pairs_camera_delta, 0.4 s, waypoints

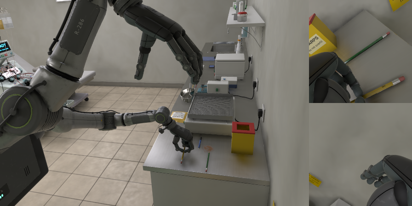R 28 -67 600, 7 92 40, 96 5 -28, 114, tips 18 -13 147, 25 124 148, 5 125 149, -15 125 145, -33 123 122. L 163 272 1423, 8 92 40, -97 -2 24, 0, tips 21 -46 127, 22 -64 130, 8 -52 80, -12 -48 72, -25 -47 65. Camera 1747, -7 -92 -40

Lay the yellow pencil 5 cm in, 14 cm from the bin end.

R: position x=+0 y=+0 z=+0 rotation rx=+0.1 ry=+0.0 rz=-0.1 | L: position x=-1 y=-15 z=-7 rotation rx=+0.0 ry=+0.1 rz=+0.0 thumb thumb_x=+1 thumb_y=-7 thumb_z=-3 index index_x=+1 index_y=+7 index_z=-4 middle middle_x=+0 middle_y=-1 middle_z=-5 ring ring_x=-1 ring_y=-1 ring_z=-5 little little_x=+0 little_y=-1 little_z=-4
